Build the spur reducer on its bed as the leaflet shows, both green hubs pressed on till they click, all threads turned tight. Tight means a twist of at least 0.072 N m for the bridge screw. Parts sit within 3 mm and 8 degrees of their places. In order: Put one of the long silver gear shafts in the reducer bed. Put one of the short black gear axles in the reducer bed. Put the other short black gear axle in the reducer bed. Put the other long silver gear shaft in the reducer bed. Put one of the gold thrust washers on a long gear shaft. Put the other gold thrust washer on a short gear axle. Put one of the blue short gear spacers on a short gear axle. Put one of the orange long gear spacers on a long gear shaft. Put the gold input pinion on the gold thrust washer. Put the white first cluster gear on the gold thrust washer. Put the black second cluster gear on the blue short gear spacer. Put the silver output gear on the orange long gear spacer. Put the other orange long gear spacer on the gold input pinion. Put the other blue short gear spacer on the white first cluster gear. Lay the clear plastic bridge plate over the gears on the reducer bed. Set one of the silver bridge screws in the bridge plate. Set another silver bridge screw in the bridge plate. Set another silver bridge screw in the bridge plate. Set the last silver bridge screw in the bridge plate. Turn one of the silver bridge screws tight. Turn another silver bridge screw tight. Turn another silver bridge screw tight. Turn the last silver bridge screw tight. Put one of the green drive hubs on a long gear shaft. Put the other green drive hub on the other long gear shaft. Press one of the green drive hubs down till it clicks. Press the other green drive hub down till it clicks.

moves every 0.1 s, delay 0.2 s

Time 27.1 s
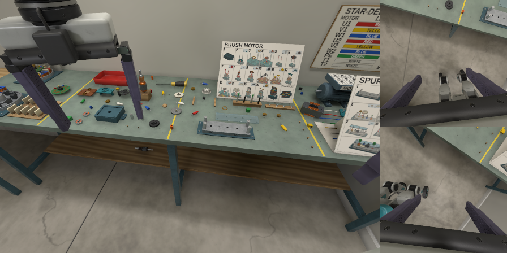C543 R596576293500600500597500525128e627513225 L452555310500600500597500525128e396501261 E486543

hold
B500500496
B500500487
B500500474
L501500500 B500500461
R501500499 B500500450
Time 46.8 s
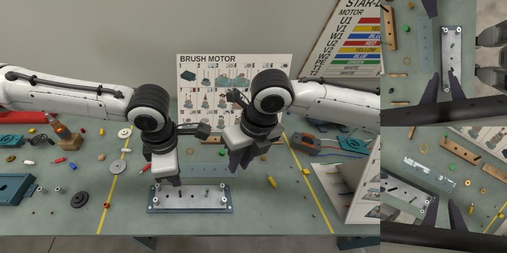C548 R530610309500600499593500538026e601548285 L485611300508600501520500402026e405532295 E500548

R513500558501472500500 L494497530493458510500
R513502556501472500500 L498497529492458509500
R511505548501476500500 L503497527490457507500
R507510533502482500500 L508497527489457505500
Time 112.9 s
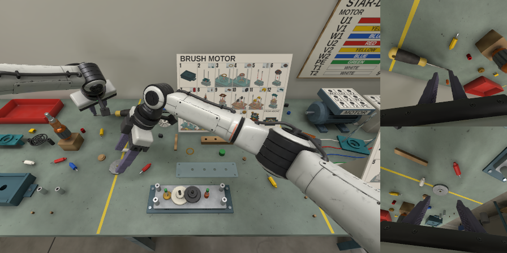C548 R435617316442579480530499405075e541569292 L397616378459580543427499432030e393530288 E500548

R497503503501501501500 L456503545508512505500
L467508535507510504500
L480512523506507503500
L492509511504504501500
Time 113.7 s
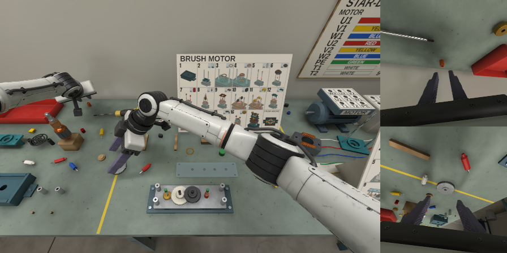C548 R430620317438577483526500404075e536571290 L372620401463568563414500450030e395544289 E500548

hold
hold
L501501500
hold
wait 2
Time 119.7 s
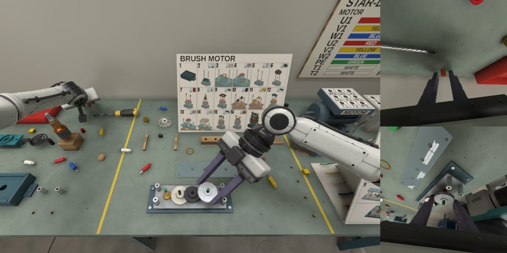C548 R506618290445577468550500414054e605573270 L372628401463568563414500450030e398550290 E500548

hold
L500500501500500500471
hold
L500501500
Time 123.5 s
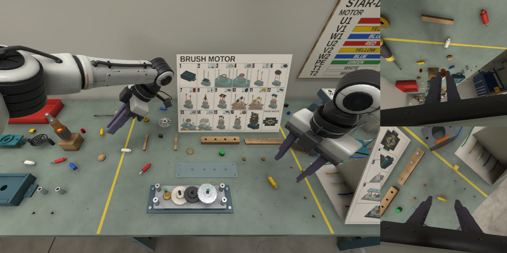C548 R567610306500600499550499414064e623552257 L426606339430568479530501404012e427534300 E500548

L550499452499471499500e512499500
L551499452499472499500e508498500
R500500500 L551499452499472499500e503496500
L551499453499472499500e498496500
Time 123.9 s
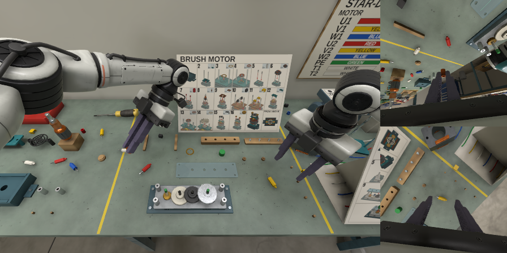C548 R567610306500600499550499414064e624551257 L450605316447568449570501428012e435533301 E500548

R500499500501500500500 L551500454500472499500e492498500
L544504461500475499500e490505501
L532509473499481499500e490509500
L520510485499488499500e494509500
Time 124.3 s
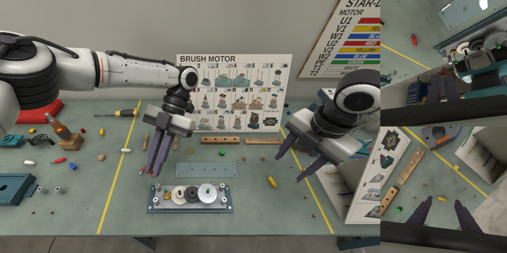C548 R567610306500600500550500414064e624551257 L471604296470569433592501461012e434530301 E500548

hold
hold
L501501500
hold
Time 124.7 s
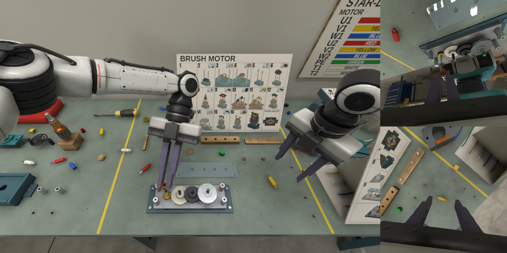C548 R567610306500600500550500414064e624551257 L478607290481568429597501474012e432533301 E500548

L500502500
L500504500
L500507500
L500509500
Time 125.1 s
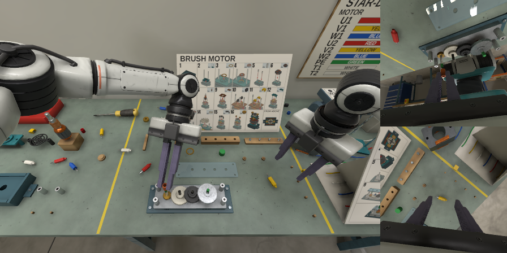C548 R567610306500600500550500414064e624551257 L478608290481568429597500474012e432533301 E500548

L500512500
L500515500
L500517500
L500518500
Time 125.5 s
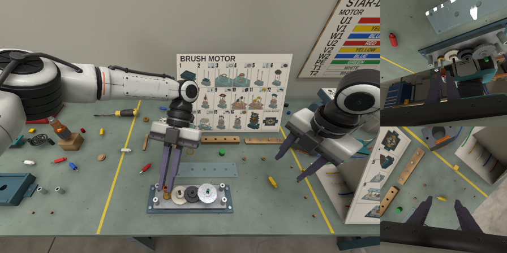C548 R567610306500600500550500414064e624551257 L478612290481568429597500474012e433536301 E500548

L500515500
L500511500
L500506500
hold
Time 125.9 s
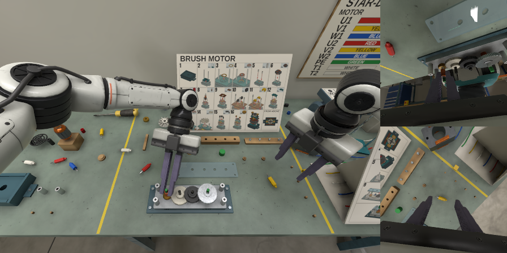C548 R567610306500600500550500414064e624551257 L478619290481568429597500474012e434541301 E500548

hold
L500501501500499499510
hold
L500501500500500500500
hold
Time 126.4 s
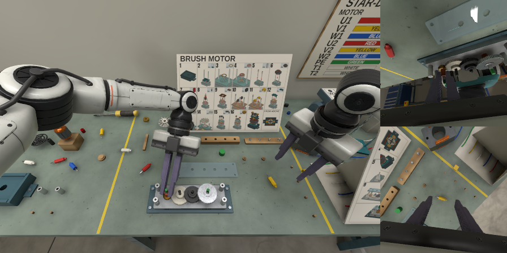C548 R567610306500600500550500414064e624551257 L478620290481568429597500474012e434542301 E500548

L501494500
L500483500e498488501
L499474501502500500500e493477501
R500501500 L497470502505500499500
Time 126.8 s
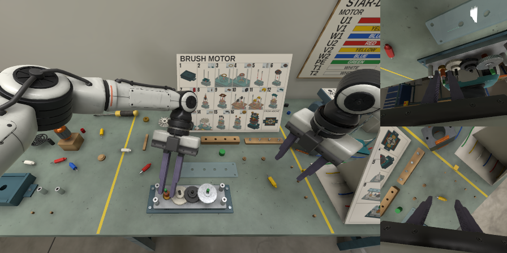C548 R567610306500600500550500414064e624551257 L478619290481568429597500474022e434542301 E500548

L490471505510500497500
L478475509516500496500
L469481512519500495500
L464487514520500494500e447466479
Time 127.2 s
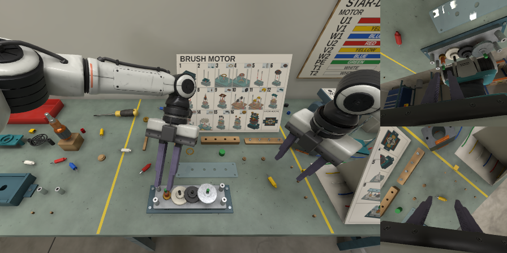C548 R567610306500600500550500414064e624551256 L476608291483574435597500474022e427530300 E500548

L462491515521500494500
L461493515521500495500
L460494515521500495500
L460494515520500495500
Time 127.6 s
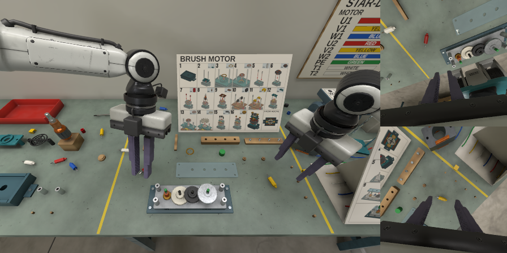C548 R567610306500600500550500414064e624551256 L463601297489590458597500474022e404515291 E500548

L466495513518500495500
L475496510514500497500
L484497507509500499500
hold
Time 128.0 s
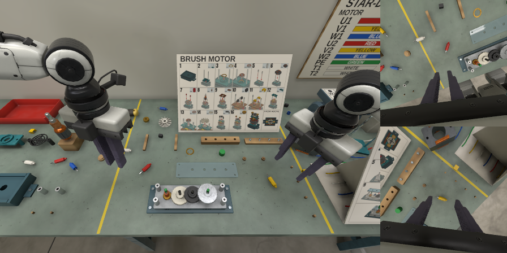C548 R567610306500600500550500414064e624551257 L444599304499600492597499475022e381513275 E500548

L499500501500500500500
L500500500
hold
B500500503
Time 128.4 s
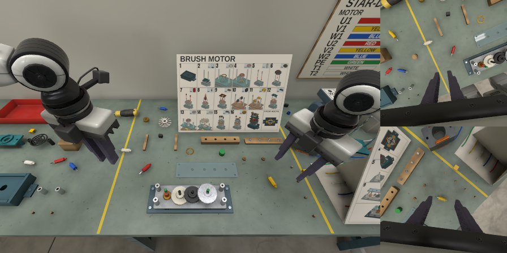C548 R567610306500600500550500414064e624551257 L440598306500600500597500475022e376514269 E500548

B500500512
B500500525
L499500500 B500500539
R499500501 B500500550
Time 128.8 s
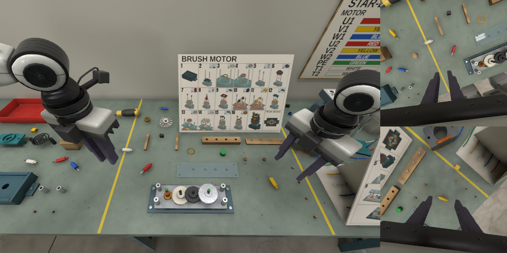C548 R567610306500600500550500414064e623551258 L440598306500600500597500475022e376514269 E500548

L499500500 B500500559
R499500500 B500500566
R499499500 B500500571
L499500499 B500500573
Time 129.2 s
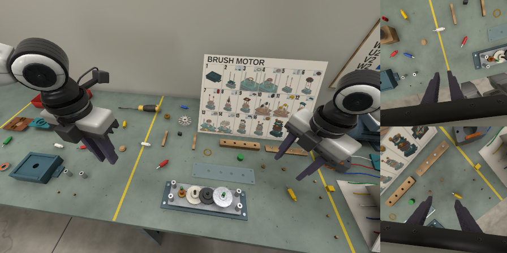C548 R567610306500600500550500414064e624551257 L440598306500600500597500475022e376514269 E500548

B500500573
L500500500 B500500570
B500500565
B500500557
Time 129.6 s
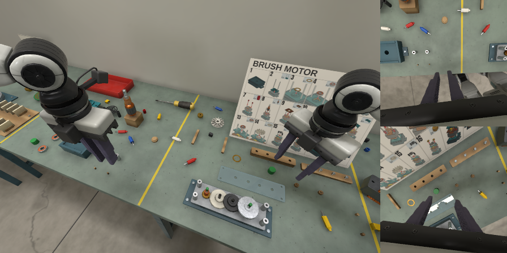C548 R567610306500600500550500414064e623551257 L440598305500600500597500475022e376514269 E500548

B500500548
L501500500e502496501 B500500536
B500500524
R501501499 B500500511
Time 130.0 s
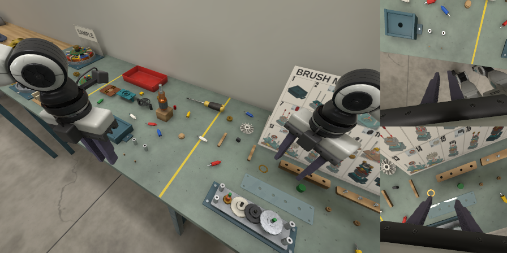C548 R567610306500600500550500414064e623551257 L440598305500600500597500475022e376514269 E500548

L501500501
R501500499
hold
hold
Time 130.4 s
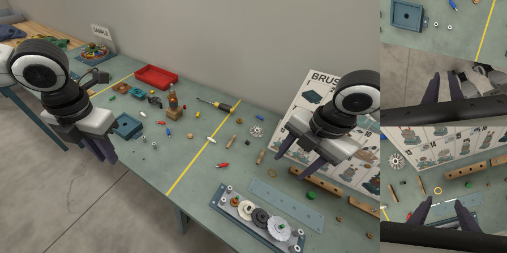C548 R567610306500600500550500414064e624551257 L440598306500600500597500475022e377513269 E500548

R507492494500501500466
R517486486500503500500
R531488476501505499500
R542494467500506499500
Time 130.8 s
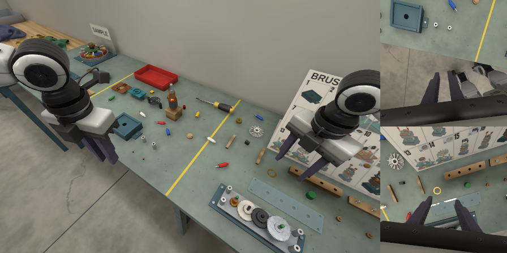C548 R569609304500600500550500413064e625550255 L440598306500600500597500475022e377513269 E500548

R547497463500506499500
R548499463500506499500
R549500463500507499500
R550500464500507499500
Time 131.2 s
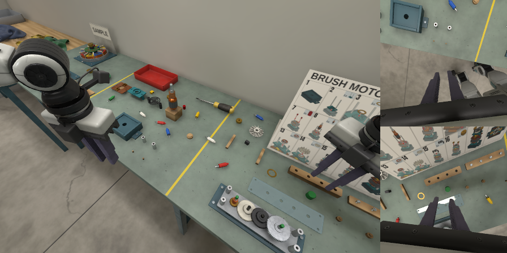C548 R585606292501600501542501409030e632539233 L440598306500600500597500475022e377513269 E500548

R551500465500507498500e487469443
R552500466500507498500
R552499468500506499500
R553499469500506499500
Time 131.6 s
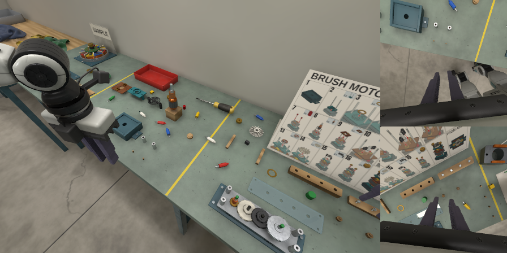C548 R607606276503600502533501406030e629522205 L440598306500600500597500475022e377513270 E500548

R555500472500507498500
R556500476499507498500e491496484
R555500481499506499500
R554500485500506498500
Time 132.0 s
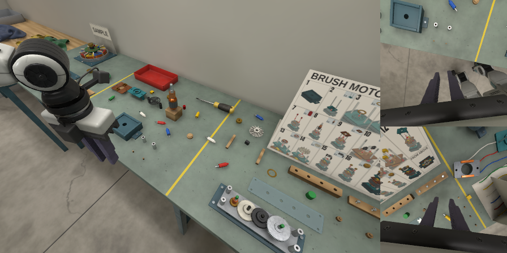C548 R631605262505600502523501403030e622514190 L440598306500600500597500475022e377513270 E500548

R552500492500506498500
R550500500500505498500
R546500509499505498500
R541500517499505498500
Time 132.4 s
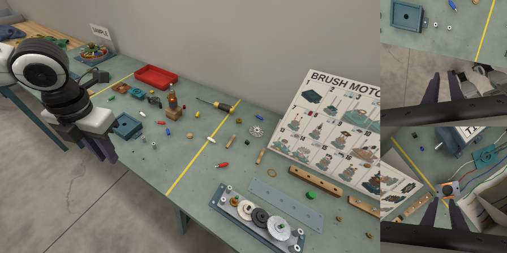C548 R655605256506600502514501401030e622515189 L440598306500600500597500475022e377513270 E500548

R537500530500505498500
R535501541500506498500
R533504549500506498500
R530508551500506498500
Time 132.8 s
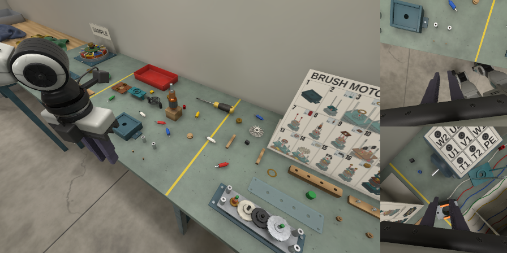C548 R673605263508600501506500400030e628521201 L440598306500600500597500475022e377513270 E500548

R524517546500506498500
R519525537500506498500
R512528524500504498500
R506526513501503498500
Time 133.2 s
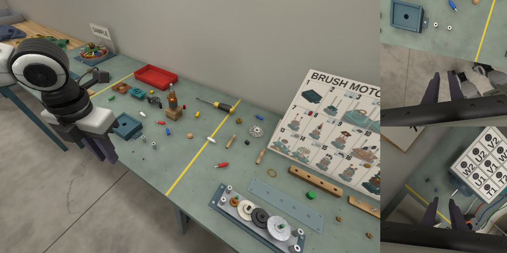C548 R686609283508600499497500400030e633535226 L440598306500600500597500475022e377513269 E500548

R503516506501502498500
hold
hold
hold
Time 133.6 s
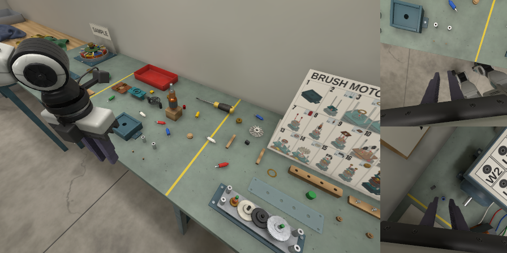C548 R690619289510599499492500400030e631542236 L440598306500600500597500475022e377513269 E500548

R499502500
R498505499
R498506499
R498505499
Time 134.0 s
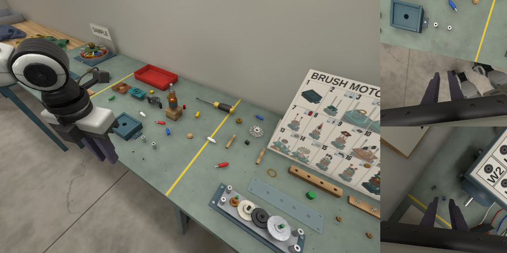C548 R690620290511599500492500400030e632542236 L440598306500600500597500475022e377513269 E500548

R499503500
R500501500
hold
hold
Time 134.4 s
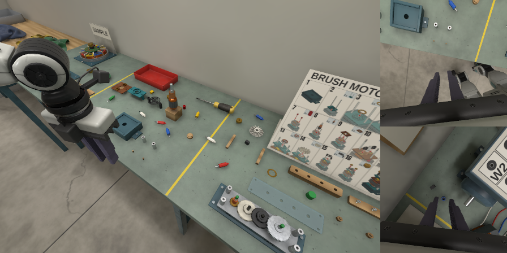C548 R689622289511599500492500400030e632542235 L440598306500600500597500475022e377513269 E500548

R500506500
R500512499
R500518500
R500521500
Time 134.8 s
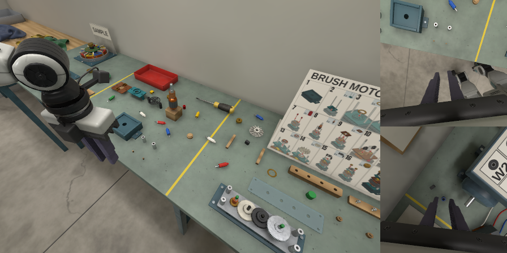C548 R689623289511599500492500400030e632542235 L440598306500600500597500475022e377513270 E500548

R500516501
R500509500
R500504500
hold
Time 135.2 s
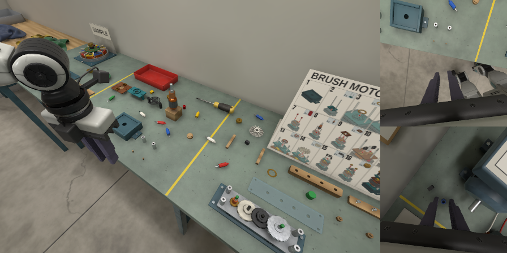C548 R689631289510599499492500400030e631545237 L440598306500600500597500475022e377513269 E500548

hold
R500500500500500500470
hold
hold
hold
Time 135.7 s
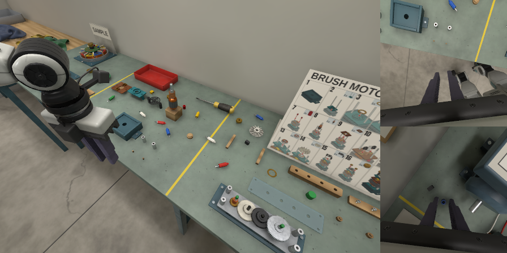C548 R689632289511599500492500400028e631546238 L440598306500600500597500475022e377513269 E500548

hold
hold
R500493500
R500486500
R500478500
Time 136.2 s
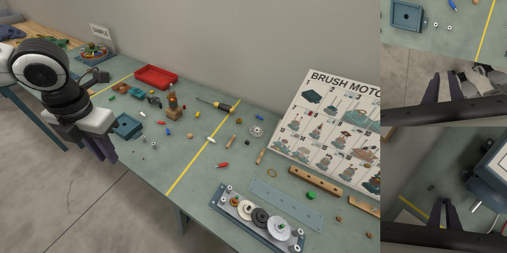C548 R689631289511599499492500400013e631546238 L440598306500600500597500475022e377513269 E500548

R500475501
R501481500
R501491501
R501495501
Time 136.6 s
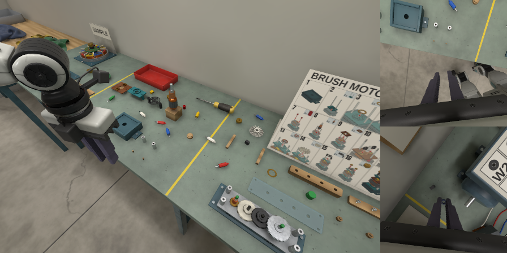C548 R689622289511599500492501400013e632543235 L440598306500600500597500475022e377513270 E500548

R501495501
hold
hold
hold
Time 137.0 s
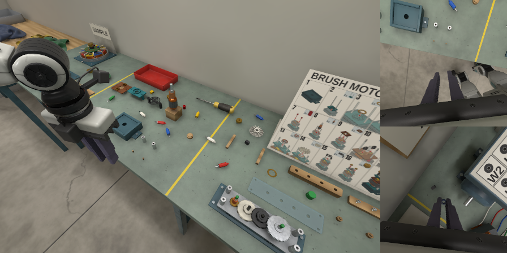C548 R690619290511599500492501400013e632542236 L440598306500600500597500475022e377513269 E500548

R500487500
R500473500
R500465500
R500463500
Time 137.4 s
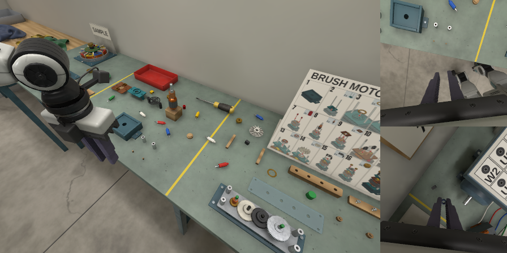C548 R690617290511599499492500400013e632541235 L440598306500600500597500475022e377513269 E500548

R500462500
R498463500500499500500
R486468500499493500500
R472474499499487500500
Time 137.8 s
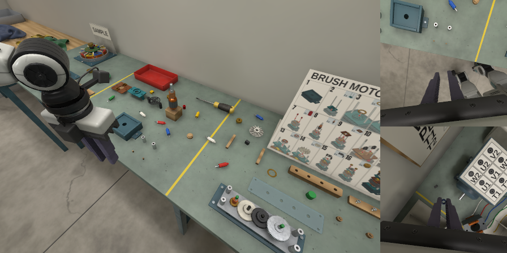C548 R690601290511599500492501400013e632539235 L440598306500600500597500475022e377513269 E500548

R457483499500482500500
R446491499500478501500e501486462
R438494501500476502500e499491469
R435495506500475502500
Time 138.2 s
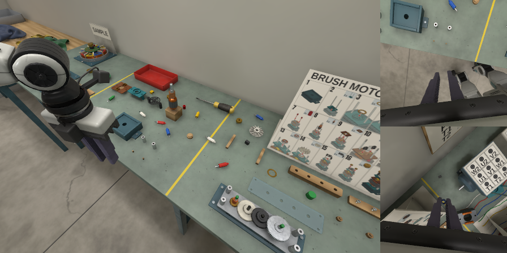C548 R679589290512599501510500400013e633533225 L440598306500600500597500475022e377513269 E500548

R435495512499475501500
R436495519499474501500
R438495526500474502500
R440494531500475502500
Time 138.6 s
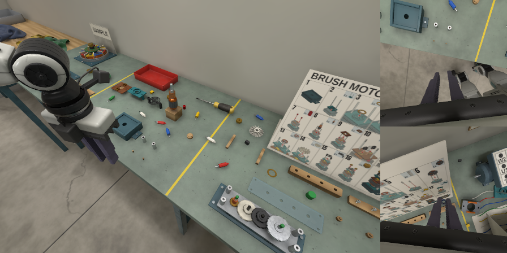C548 R648586293511599505550499413013e632530215 L440598306500600500597500475022e377513270 E500548

R444494536500480501500
R448494541500486501500
R452494544500493501500
R456494547500498500500e485512561
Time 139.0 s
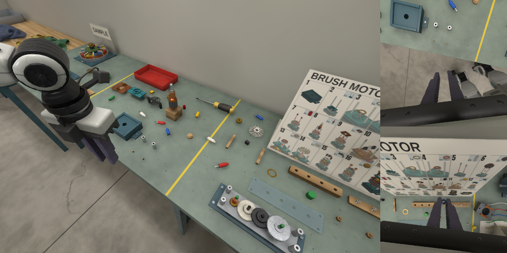C548 R623583307507599508575500434013e633535228 L440598306500600500597500475022e377513270 E500548

R464495541e483504552
R474496532e485502537
R486498518
R495499507
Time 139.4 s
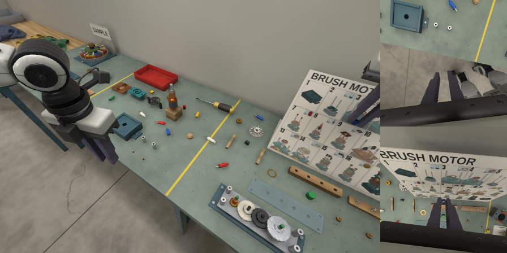C548 R605581326507599507578499437013e627540253 L440598306500600500597500475022e377513269 E500548

hold
hold
hold
B500500495
B500500484
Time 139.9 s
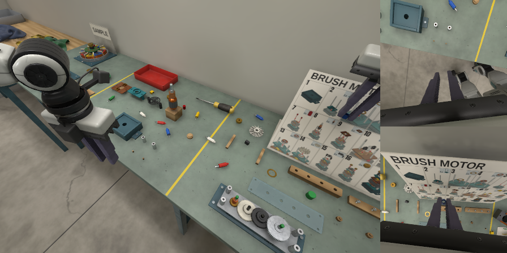C548 R603580329507599508578500437013e624540258 L440598306500600500597500475022e377513270 E500548

B500500470
R502501499 L501500500 B500500457
B500500447
R501500499 L501500500 B500500439
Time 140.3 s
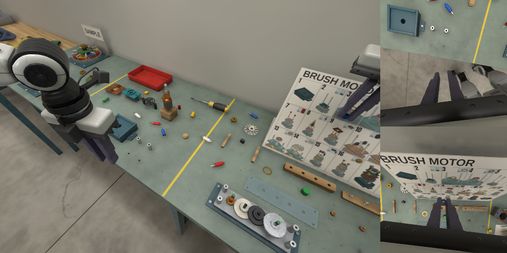C548 R603580329507599508578500437013e624540258 L440598306500600500597500475022e377513269 E500548

B500500432
L501500501 B500500427
B500500426
B500500428
